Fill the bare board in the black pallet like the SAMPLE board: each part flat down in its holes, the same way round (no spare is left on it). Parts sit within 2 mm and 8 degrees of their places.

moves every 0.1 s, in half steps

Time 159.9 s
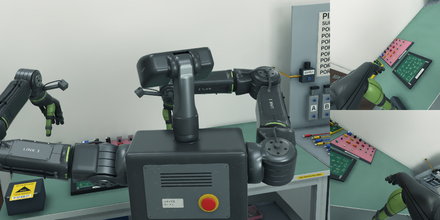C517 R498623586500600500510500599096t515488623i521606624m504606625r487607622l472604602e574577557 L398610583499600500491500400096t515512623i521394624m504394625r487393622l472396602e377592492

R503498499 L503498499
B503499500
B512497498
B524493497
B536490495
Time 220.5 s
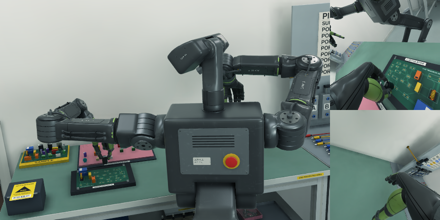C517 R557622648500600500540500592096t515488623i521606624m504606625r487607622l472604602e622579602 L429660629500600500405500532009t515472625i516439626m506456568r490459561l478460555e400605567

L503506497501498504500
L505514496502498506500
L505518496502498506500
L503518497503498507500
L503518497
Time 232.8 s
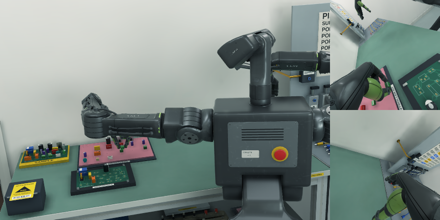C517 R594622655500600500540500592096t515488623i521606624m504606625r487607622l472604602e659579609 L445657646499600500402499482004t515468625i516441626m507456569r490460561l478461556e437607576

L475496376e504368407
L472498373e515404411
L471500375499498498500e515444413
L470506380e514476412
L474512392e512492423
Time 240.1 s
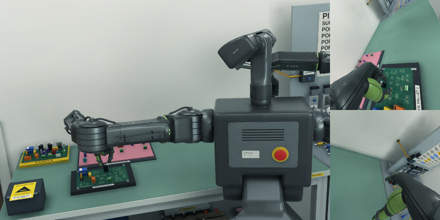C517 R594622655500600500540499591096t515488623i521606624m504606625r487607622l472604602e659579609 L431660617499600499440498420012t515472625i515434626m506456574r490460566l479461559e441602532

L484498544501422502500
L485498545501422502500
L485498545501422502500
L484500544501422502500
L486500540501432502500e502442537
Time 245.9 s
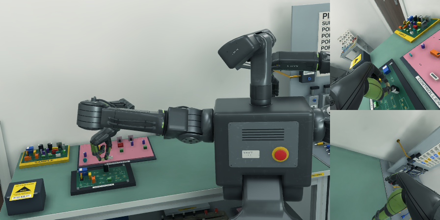C517 R594622655500600500540500591096t515488623i521606624m504606625r487607622l472604602e659579609 L428660624499600500598501519002t515466624i516442626m506456572r490460564l478461558e437594559

L541514395
L531514421
L519510454
L511504478499498498500
hold
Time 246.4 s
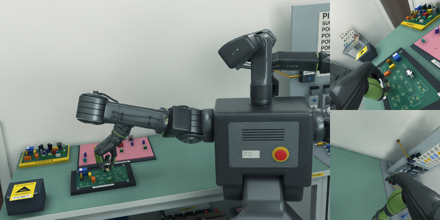C517 R594622655500600500540499591096t515488623i521606624m504606625r487607622l472604602e658579609 L434663609500600500598500520002t515466624i516442626m506456572r490460564l478461558e441585547

hold
L502498499
L502498499
L502502499t501495499i501505498m500500498r500499499l501500499
L500512500503496503500t501494499i501506498m500500497r500499498
L500520500502494506500l500499498
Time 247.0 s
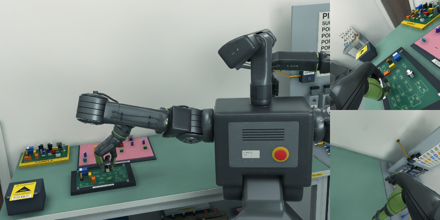C517 R594622655500600500540499591096t515488623i521606624m504606625r487607622l472604602e659579609 L434664609499600500598501522001t515466625i516442626m506456571r490459563l479461557e440585547

L500522500502494506500m500500498r500500498
L500520500503496503500
L500516500501498502500
L502512499
L502506499
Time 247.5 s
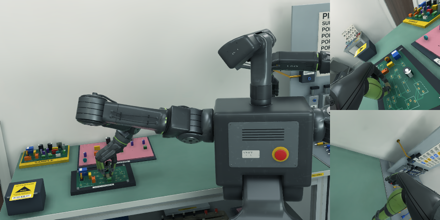C517 R594622655500600500540499591096t515488623i521606624m504606625r487607622l472604602e659579609 L434670609497600501597503525001t515465625i516442626m506456569r490459561l478460556e439587551

L502502499
L502500499
hold
hold
L500498500499500496500
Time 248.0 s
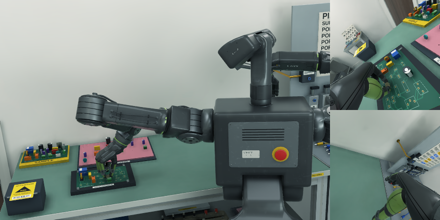C517 R594622655500600500540499591096t515488623i521606624m504606625r487607622l472604602e659579609 L434671609497600501597503525001t515465625i516442626m506456569r490459561l478460556e439587551

L500500500497500490500
hold
L502500499
L502500499
L502502499
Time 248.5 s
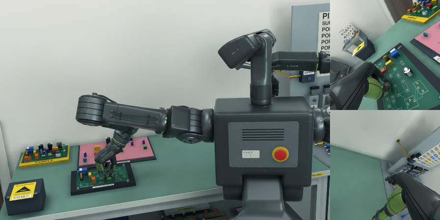C517 R594622655500600500540499591096t515488623i521606624m504606625r487607622l472604602e659579609 L433671609501600500597499525001t515465625i516442626m506456569r490459561l478460556e439587551

L502502499
L502502499
hold
hold
Lt501496499i500504499m500500499
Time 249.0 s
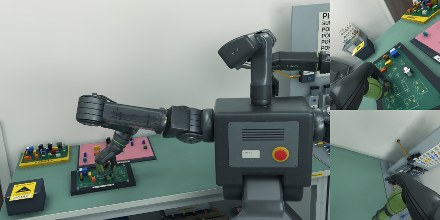C517 R594622655500600500540499591096t515488623i521606624m504606625r487607622l472604602e659579609 L433672609501600500597499525001t515465625i516442626m506456569r490459561l478460556e439588551

Lt500499500i500501500m500500499
Lt500501500i500499500m500500501
Lt500503500i500497500m500500501
Lt500505500i499494500
Lt500506499i499492499m500500502r500500502l500500502
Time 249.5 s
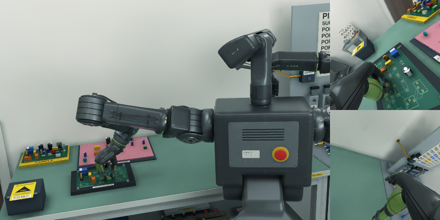C517 R594622655500600500540499591096t515488623i521606624m504606625r487607622l472604602e658579609 L433672609501600500597499525007t515470625i516439626m506456570r490459561l478460556e439588551

Lt500503499
Lt500500499m500500502r500501503
L502496499t500499500i500500501m500500502r500500502l500500501
L502486499r500500502l500500501
L501474502i500502500m500500502r500500502
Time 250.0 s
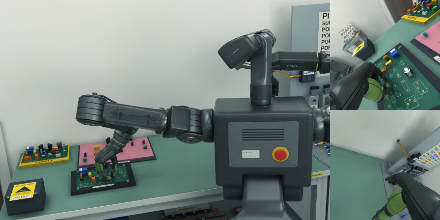C517 R594622655500600500540499591096t515488623i521606624m504606625r487607622l472604602e659579609 L433671609501600500597499524011t515471624i515434626m506456573r490460565l478460558e439587551

L499454506500502500500
L497440515500510500500l501501501
L488452543500526500500
L479474573500544500500
L472492602500562500500
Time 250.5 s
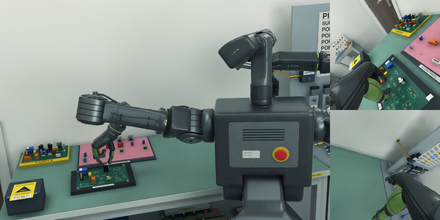C517 R594622654500600501540499591096t515488623i521606624m504606625r487607622l472604602e659579609 L430660621501600499600499500010t515471624i515436625m506456574r490460566l479461559e440587550

L466498620502572499500
L465498626503576500500
L465496629504580502500
L464498627504580502500
L464498624504578502500
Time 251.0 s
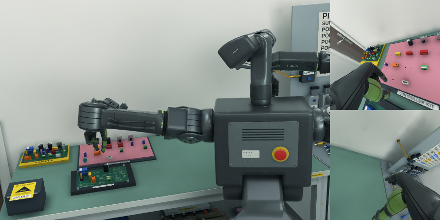C517 R594622655500600501540499591096t515488623i521606624m504606625r487607622l472604602e659579609 L420660655501600498576498435010t515471624i515436625m506456574r490460566l479461559e437596562

L466500617504572502500
L469502608504566502500
L474506598504560502500
L477510586504552502500
L481514575503546500500
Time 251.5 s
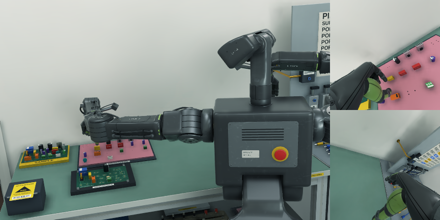C517 R594623655500600500540499591096t515488623i521606624m504606625r487607622l472604602e659579609 L411662681500600499530499404010t515471624i515436625m506456574r490460566l479461559e439614584

L487512551503532500500
L496506527501518502500
L499500508
hold
hold
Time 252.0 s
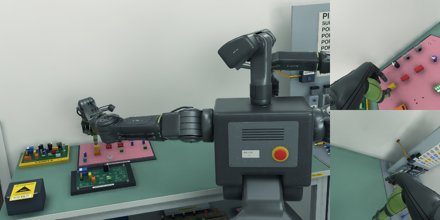C517 R594622655500600500540499591096t515488623i521606624m504606625r487607622l472604602e659579609 L410664687500600499518499402010t515471624i515436625m506456574r490460566l479461559e444619595

hold
L503506497
L504514499
L504518499
L503520497
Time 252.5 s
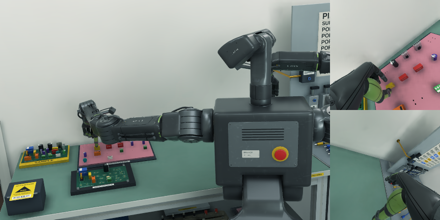C517 R594622655500600500540500591096t515488623i521606624m504606625r487607622l472604602e659579609 L410668687500600499518499402010t515471624i515436625m506456574r490460566l479461559e445620595

L503516497
L503512497
L503508497
L500504497
hold
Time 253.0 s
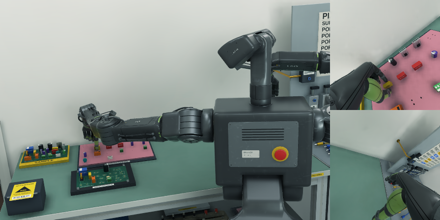C517 R594622655500600500540500591096t515488623i521606624m504606625r487607622l472604602e659579609 L410671687500600499518499402010t515471624i515436625m506456574r490460566l479461559e445621595

hold
L503496497
hold
Lt500495500i500504500
hold
Lt500495500i500505500
Lt500496500i501505500
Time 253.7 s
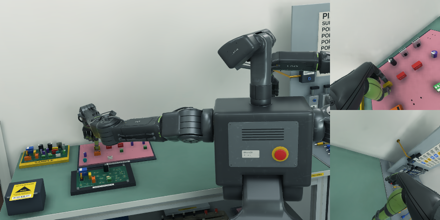C517 R594622655500600500540500591096t515488623i521606624m504606625r487607622l472604602e659579609 L410671687500600499518499402003t515466624i516440625m506456574r490460566l479461559e445621595

Lt500496500i501505500m500501500
Lt500496500i501505500
Lt500497499i500503499
Lt500496498i500504498m500500498r500500498l500500498
Lt501494498i501506498m500500497r500500497
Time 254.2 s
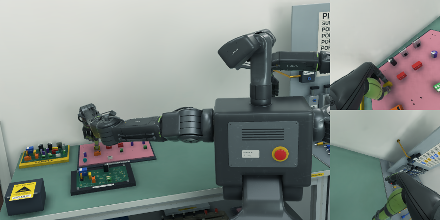C517 R594622655500600500540500591096t515488623i521606624m504606625r487607622l472604602e659579609 L410671687500600499518499402000t515464624i516443625m506457573r490460565l479461558e445621595

Lm500500497l500500497
L503492497m500500497r500500497
L503482497e498488501
L502468496
L502446490t500494499m500500498r500499499l500499499
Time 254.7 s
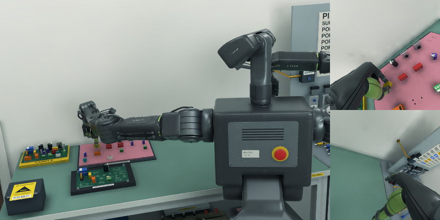C517 R594622655500600500540500591096t515488623i521606624m504606625r487607622l472604602e659579609 L410667687500600499518499402000t515464624i516443626m506456569r490460562l479461556e444619595

L509432480
L519444451
L532468418
L541486392502498499500
L550494375
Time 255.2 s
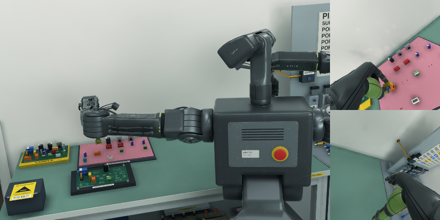C517 R594622655500600500540500591096t515488623i521606624m504606625r487607622l472604602e659579609 L418658668499600500519501402000t515464625i516443626m506456568r490459561l478460555e437606574

L555498368e502404378
L557500367499498498500
L555502368
L551506369
L547510383
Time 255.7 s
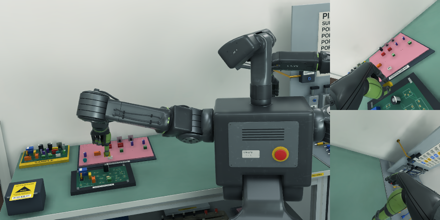C517 R594622655500600500540500591096t515488623i521606624m504606625r487607622l472604602e659579609 L431658637499600500520501402000t515464625i516443626m506456568r490459561l478460555e442582543

L540514400
L528512436499498498500
L515508467
L508504488499500498500
L503500497
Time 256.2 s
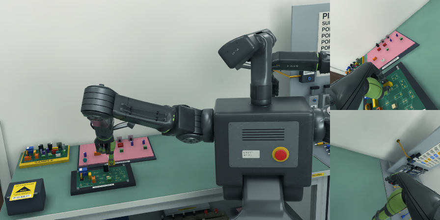C517 R594622655500600500540499591096t515488623i521606624m504606625r487607622l472604602e658579609 L437661622499600500521500402000t515464625i516443626m506456568r490459561l478460555e448576532

hold
Lt502494498
hold
L502508499500496500500
L503518500500494500500
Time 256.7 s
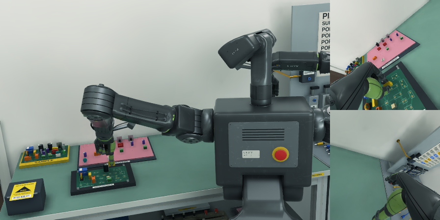C517 R594622655500600501540499591096t515488623i521606624m504606625r487607622l472604602e659579609 L437663621500600500522500403000t516464625i516443626m506456568r490459561l478460555e448576533

L503522500500492500500
L503522500501492502500
L503520500
L503516500
L503510500
